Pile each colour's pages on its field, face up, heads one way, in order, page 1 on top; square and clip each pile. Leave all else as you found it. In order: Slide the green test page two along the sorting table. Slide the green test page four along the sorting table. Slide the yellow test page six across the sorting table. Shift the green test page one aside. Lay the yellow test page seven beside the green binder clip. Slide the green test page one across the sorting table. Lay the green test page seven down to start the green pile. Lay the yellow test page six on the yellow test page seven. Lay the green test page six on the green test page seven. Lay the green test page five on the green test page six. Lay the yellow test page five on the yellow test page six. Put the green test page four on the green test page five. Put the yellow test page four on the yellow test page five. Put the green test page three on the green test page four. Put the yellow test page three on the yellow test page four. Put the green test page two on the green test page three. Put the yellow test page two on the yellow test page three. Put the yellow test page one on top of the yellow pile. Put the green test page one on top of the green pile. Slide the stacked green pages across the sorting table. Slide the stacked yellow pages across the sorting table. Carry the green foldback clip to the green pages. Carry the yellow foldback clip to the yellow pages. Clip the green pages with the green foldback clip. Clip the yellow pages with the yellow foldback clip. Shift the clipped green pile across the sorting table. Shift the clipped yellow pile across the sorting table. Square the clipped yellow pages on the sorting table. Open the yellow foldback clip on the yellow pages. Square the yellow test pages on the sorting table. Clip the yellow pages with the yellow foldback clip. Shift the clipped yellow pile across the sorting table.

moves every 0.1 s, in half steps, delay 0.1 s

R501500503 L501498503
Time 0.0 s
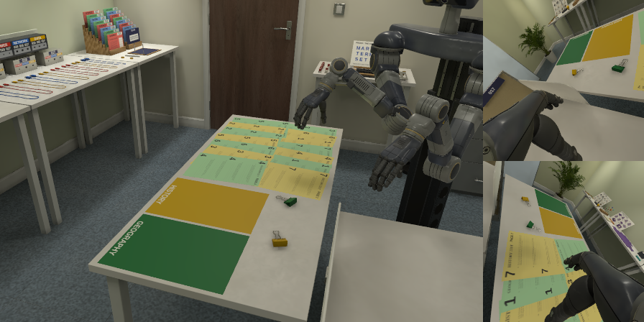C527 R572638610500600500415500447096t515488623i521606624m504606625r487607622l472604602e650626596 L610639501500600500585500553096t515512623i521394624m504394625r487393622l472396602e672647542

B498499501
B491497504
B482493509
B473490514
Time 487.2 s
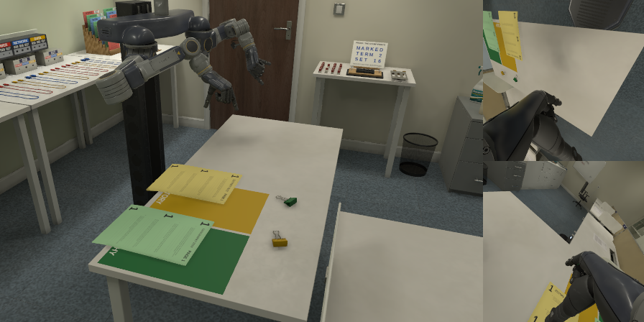C527 R483619598500600500598500481072t515488623i515605624m506544574r490540567l479539560e398591554 L528615710578559522526438574071t515512623i515397624m507456575r490460566l479461559e482577790

L506498476461442518500
L503498473461444520500
L502498470461446520500
L504496471462446521500
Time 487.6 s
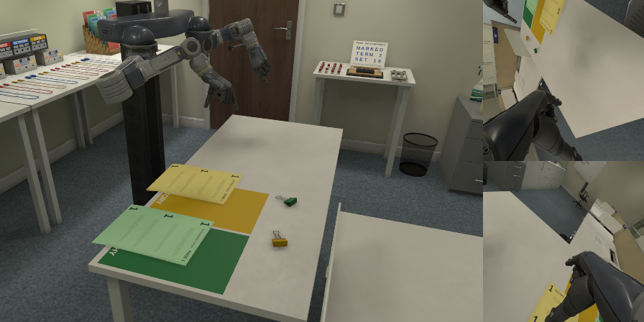C527 R483619598500600500598500481072t515488623i515605624m506544574r490540567l479539560e398591554 L529616704556577531496465594071t515512623i515397624m507456575r490460566l479461559e489580787

L504496471464448521500
L503496469466450522500
L503496469467452520500
L504496471470456519500
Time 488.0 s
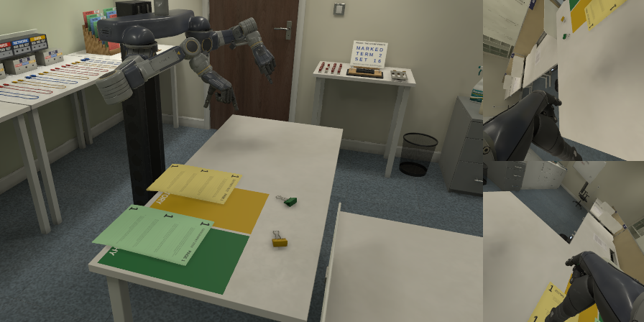C527 R483619598500600500598500481072t515488623i515605624m506544574r490540567l479539560e398591554 L529615697530592525462487592071t515512623i515397624m507456575r490460566l479461559e494583783

L503496473472460518500
L502496475475464517500
L502494477478468514500
L502494481481472513500
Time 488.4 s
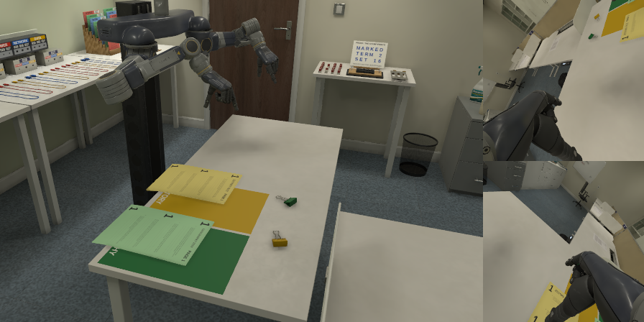C527 R483619598500600500598500481072t515488623i515605624m506544574r490540567l479539560e398591554 L530615690511599511438498578071t515512623i515397624m507456575r490460566l479461559e498586780

L503496484484478512500
L501498487489482510500
L500498491493488506500
L500498496495492502500
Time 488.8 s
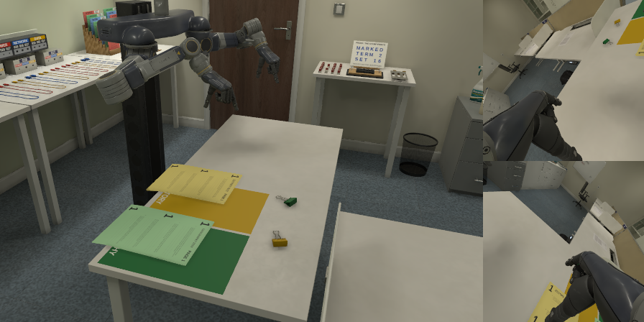C527 R483619598500600500598500481072t515488623i515605624m506544574r490540567l479539560e398591554 L530615686501600502426499567071t515512623i515397624m507456575r490460566l479461559e500587778

L499498497497496501500
hold
hold
hold
R497506501e500506500 L499504502e501510498
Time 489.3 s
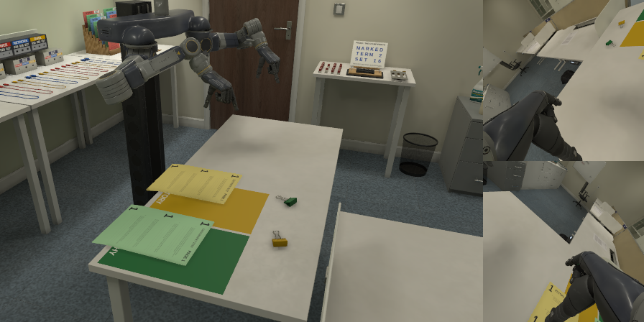C527 R483619598500600500598500481072t515488623i515605624m506544574r490540567l479539560e398591554 L530614686500600500424500565071t515512623i515397624m507456575r490460566l479461559e501587778

R497520501e500520500 L499520502e501524498
R498536499e500536500 L497536501e500538500
R498546499e500546500 L497546501e500546500
R497550501e500548500 L497548501e500548500
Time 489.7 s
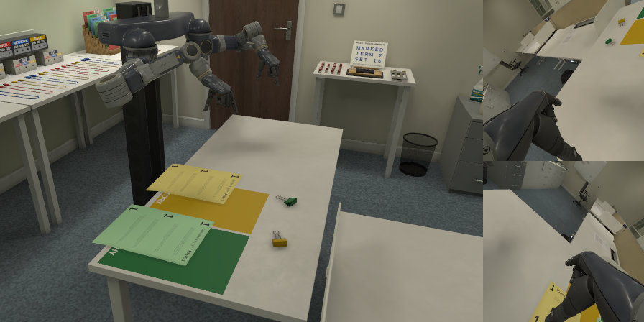C527 R482624598500600500598500481072t515488623i515605624m506544574r490540567l479539560e398595554 L530619686500600500424500565071t515512623i515397624m507456575r490460566l479461559e501592778

R497546501e502546501 L497546501e500546500
R497534501e504538500 L497536501e503540499
R499516502e505522498 L497518501e502522496
R499504502
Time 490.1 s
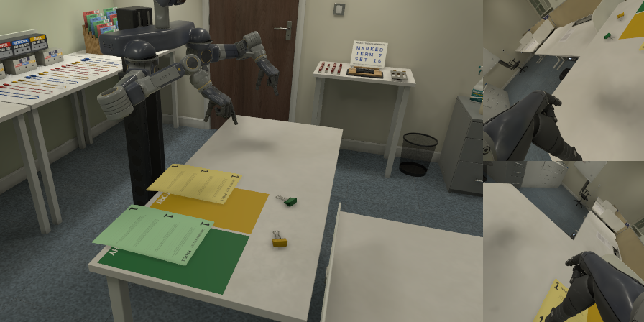C527 R482634598500600500598500481072t515488623i515605624m506544574r490540567l479539560e398605554 L530629686500600500424500565071t515512623i515397624m507456575r490460566l479461559e501602778

hold
hold
hold
hold
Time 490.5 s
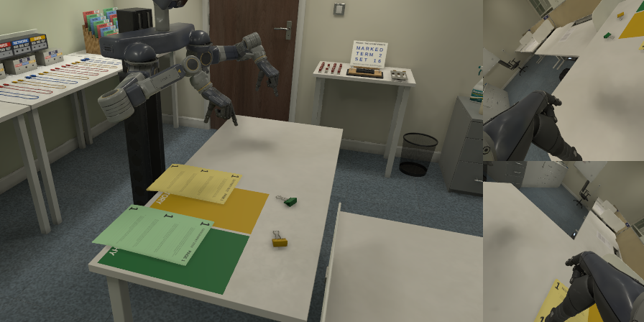C527 R482635598500600500598500481072t515488623i515605624m506544574r490540567l479539560e398606554 L530630686500600500424500565071t515512623i515397624m507456575r490460566l479461559e501603778

B499498500
B497494501
B495487502
B493480504
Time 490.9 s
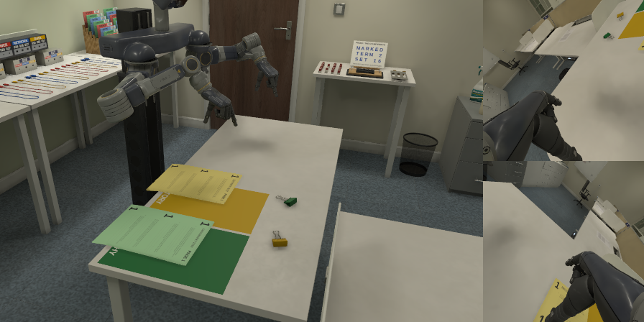C527 R482635597500600500598500482072t515488623i515605624m506544574r490540567l479539560e397606554 L529630685500600500424500565071t515512623i515397624m507456575r490460566l479461559e500603777

B490473505
B488467505
B486461506
B484456508
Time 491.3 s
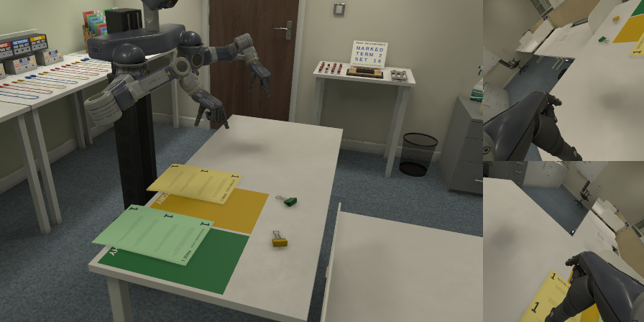C527 R473635589500600500599500483072t515488623i515605624m506544574r490540567l479539560e390606545 L519630677500600500423500564071t515512623i515397624m507456575r490460566l479461559e490603770

B482452509
B480448509
B479444509
B478440510
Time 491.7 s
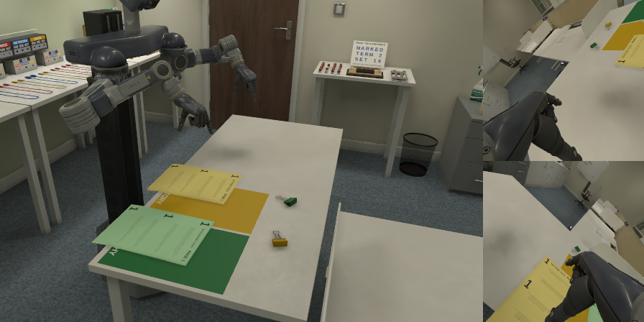C527 R458635574500600500599500486072t515488623i515605624m506544574r490540567l479539560e378606529 L502630664500600500421500562071t515512623i515397624m507456575r490460566l479461559e471603756

B477438511
B476436511
B476435511
B476434511
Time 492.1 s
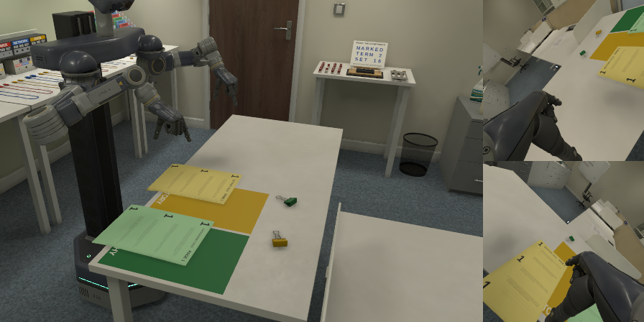C527 R441635555500600500599500489072t515488623i515605624m506544574r490540567l479539560e362606507 L481630646500600500419500559071t515512623i515397624m507456575r490460566l479461559e448603738

B476434511
B476435511
B477436511
B478438511
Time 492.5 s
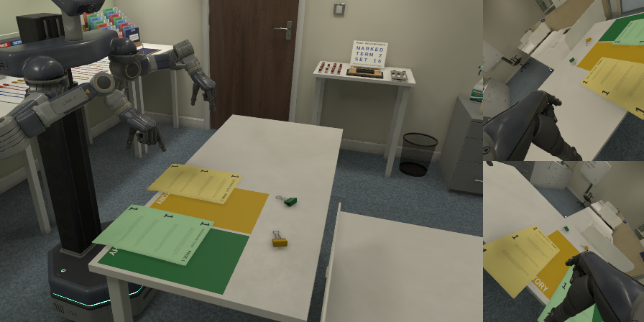C527 R423635534500600500600500492072t515488623i515605624m506544574r490540567l479539560e346606484 L460630627500600500417500556071t515512623i515397624m507456575r490460566l479461559e424603717

B478441510
B479445509
B481449509
B483453508
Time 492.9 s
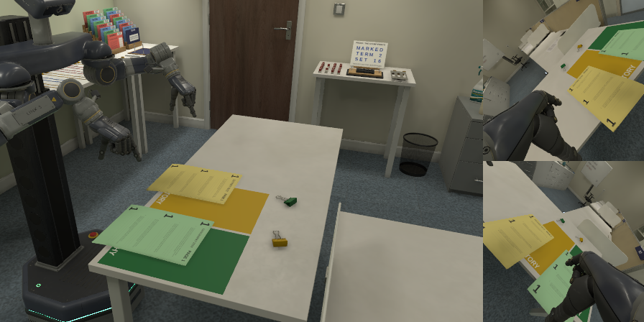C527 R408635515500600500600500495072t515488623i515605624m506544574r490540567l479539560e332606462 L442630609500600500416500554071t515512623i515397624m507456575r490460566l479461559e403603698

L501500503 B484458507
B486464506
B489470506
B491475505
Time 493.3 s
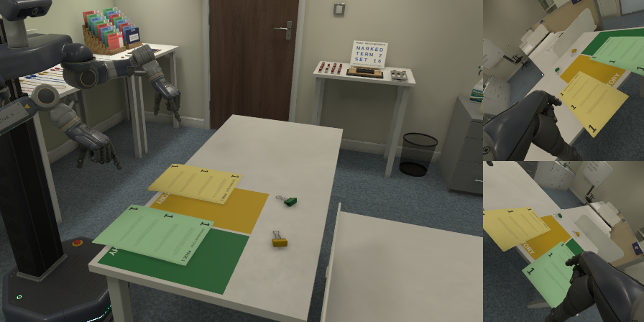C527 R397635502500600500600500498072t515488623i515605624m506544574r490540567l479539560e322606447 L430630596500600500415500552071t515512623i515397624m507456575r490460566l479461559e388603683

B493481503
B496488502
B498495501
hold
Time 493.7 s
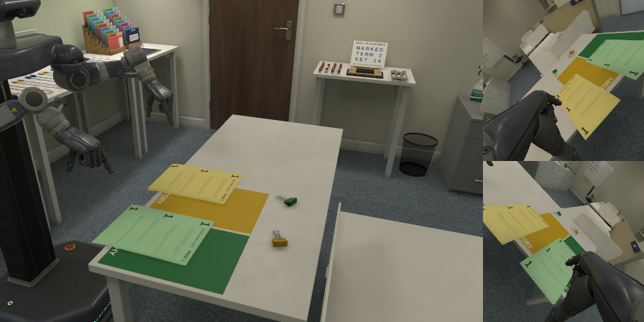C527 R394635496500600500600500499072t515488623i515605624m506544574r490540567l479539560e318606439 L426630591500600500414500551071t515512623i515397624m507456575r490460566l479461559e381603677

hold
hold
hold
hold
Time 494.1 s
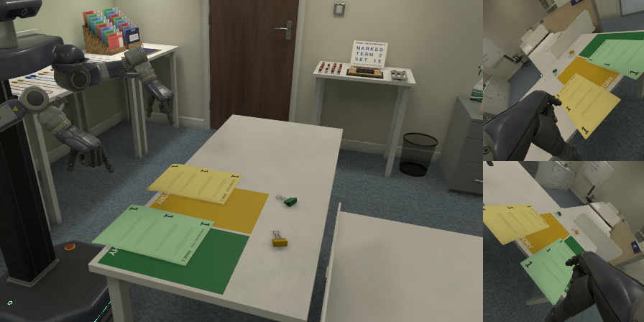C527 R394635497500600500600500499072t515488623i515605624m506544574r490540567l479539560e318606439 L426630592500600500414500551071t515512623i515397624m507456575r490460566l479461559e381603677

R512520532499494508500 L504530521506508507500
R526540566498488514500 L514560543513514515500
R532548580498488519500 L519572552513516519500i500498499
R531546579498488519500e601494534 L515572550513518519500e486522507
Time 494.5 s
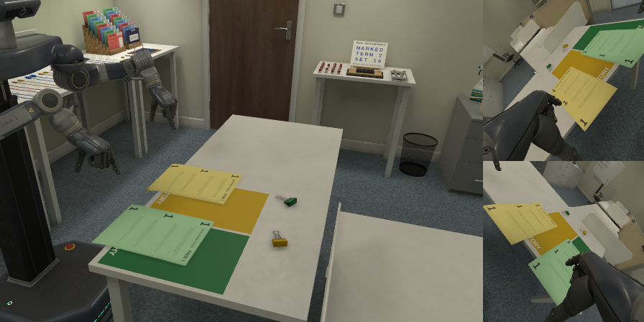C527 R397641506492600499600508504072t515488623i515605624m506544574r490540567l479539560e328605441 L428638598493600507418490557071t515512623i515397624m507456575r490460566l479461559e379607678

R530546577497486516500e597496543 L511570549514518517500
R528544576497486516500e592506549 L512566547515518515500
R528546576499486517500e585510555 L514568548514516517500
R528548576499488517500e577512558 L513566545512516516500
